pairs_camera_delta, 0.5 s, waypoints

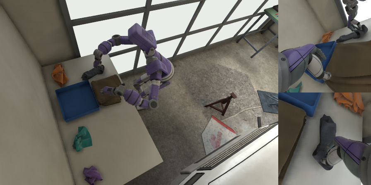R -408 -259 1683, 39 34 85, -91 30 29, 5, tips 16 39 123, 20 58 125, 4 58 125, -13 54 121. L -295 7 1439, -30 40 86, 90 42 12, 51, tips 15 -14 124, 21 -80 126, 4 -80 126, -12 -81 122. Base. Camera 1469, 15 -46 -87

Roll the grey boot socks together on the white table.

R: position x=-28 y=+13 z=+10 rotation rx=+3.2 ry=+7.4 rz=-11.2 grip=-5 thumb thumb_x=+1 thumb_y=+15 thumb_z=-6 index index_x=+0 index_y=-10 index_z=-3 middle middle_x=+0 middle_y=-5 middle_z=-2 ring ring_x=+0 ring_y=+0 ring_z=+0 | L: position x=+0 y=+0 z=+0 rotation rx=+0.1 ry=-0.2 rz=+0.2 grip=-1 thumb thumb_x=+0 thumb_y=+0 thumb_z=+0 index index_x=+0 index_y=+1 index_z=+0 middle middle_x=+0 middle_y=+1 middle_z=+0 ring ring_x=+0 ring_y=+1 ring_z=+0 | base forward=-1 left=+0 turn_left=+0.0
